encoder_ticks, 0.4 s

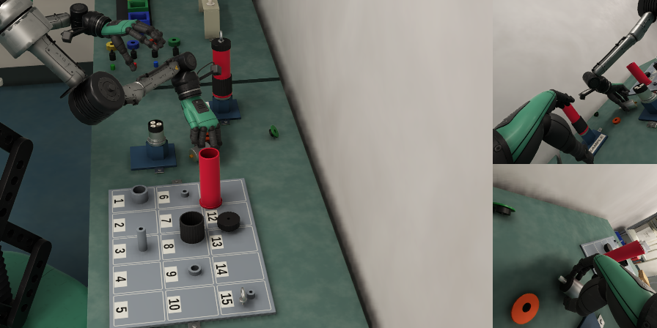R joints 15 39 -20 79 11 -104 110, 379 -472 15, -14 4 -99, -29 -96 0, 40, tips 15 19 125, 24 74 126, 6 74 125, -10 40 66, -21 39 60. L joints 30 -7 -31 62 89 -52 -85, 477 -207 159, 10 -71 -70, -9 70 -71, 96, tips 15 12 123, 21 -106 124, 4 -106 125, -12 -107 122, -28 -104 102. Torso joints 342. Base. Camera -990 -1535 1184, 68 46 -58, 56 -83 0
2221,2496,1825,2947,2168,864,3299,40,15,19,125,24,74,126,6,74,125,-10,40,66,-21,39,60,2391,1963,1698,2749,3060,1456,1081,96,15,12,123,21,-106,124,4,-106,125,-12,-107,122,-28,-104,102,342,0,0,2048

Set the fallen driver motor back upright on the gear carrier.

2221,2496,1825,2947,2168,864,3299,18,15,21,124,24,68,126,6,66,125,-10,40,67,-20,39,60,2391,1963,1698,2749,3060,1456,1081,96,15,12,123,21,-106,124,4,-106,125,-12,-107,122,-28,-104,102,342,0,0,2048
